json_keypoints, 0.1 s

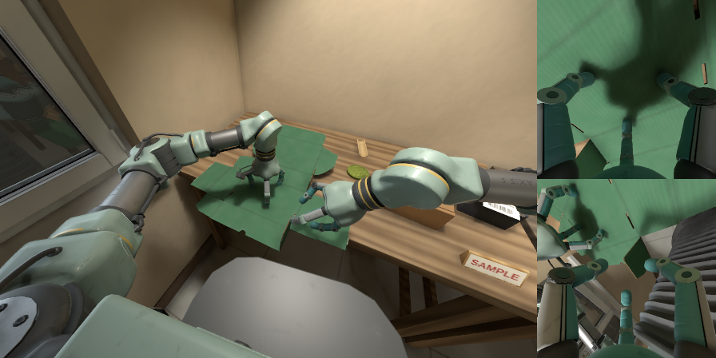R 375 9 119, 9 61 -79, -92 -25 -30, 59, tips 0 -38 146, 33 19 147, -32 18 147. L 517 155 17, 0 -1 -100, 16 99 -1, 98, tips 0 56 147, 50 -29 146, -50 -28 146. Base. Camera 103 23 495, 68 20 -70, 29 -96 0
{"right": {"points": [364.1, -64.1, 213.0, 411.4, 19.0, 130.4, 338.6, -0.4, 107.0], "thumb": [0.0, -37.8, 146.2], "index": [32.7, 18.9, 146.6], "middle": [-32.0, 18.3, 146.5]}, "left": {"points": [517.4, 156.2, 137.0, 526.9, 213.6, 16.6, 507.5, 97.2, 17.4], "thumb": [0.0, 56.1, 146.5], "index": [50.2, -28.6, 146.4], "middle": [-50.0, -27.7, 146.2]}, "base": [0.0, 0.0, 0.000]}

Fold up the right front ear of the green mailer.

{"right": {"points": [367.0, -131.0, 180.5, 415.7, -45.2, 101.6, 343.2, -63.8, 76.2], "thumb": [0.0, -37.9, 146.3], "index": [32.6, 19.1, 146.1], "middle": [-32.3, 18.4, 146.6]}, "left": {"points": [516.7, 155.8, 131.5, 525.4, 207.0, 11.6, 508.2, 105.1, 11.4], "thumb": [0.0, 55.6, 146.9], "index": [45.3, -25.1, 147.1], "middle": [-47.0, -28.7, 147.2]}, "base": [-0.1, 0.0, 0.000]}
